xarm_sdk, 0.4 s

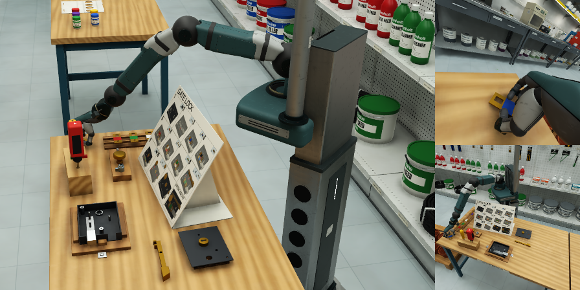R 689 352 2, -3 30 -95, 100 9 0, 14, tips 17 26 107, 17 65 108, 6 44 65. Base. Camera -788 1656 1080, 49 -73 -48, -82 -57 3
arm.set_servo_cartesian([688.8, 351.8, 2.2, 179.9, -17.4, 95.3])
arm.set_gripper_position(121)
arm.move_thumb(17.3, 26.2, 106.8)
arm.move_index(17.4, 65.4, 108.4)
arm.move_middle(6.5, 44.3, 65.0)
base.move(0.0, 0.0, 0.0)

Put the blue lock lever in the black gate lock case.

arm.set_servo_cartesian([688.9, 351.9, 6.8, 179.9, -17.4, 95.3])
arm.set_gripper_position(91)
arm.move_thumb(16.7, 27.8, 105.3)
arm.move_index(18.1, 60.9, 106.6)
arm.move_middle(6.5, 44.1, 66.9)
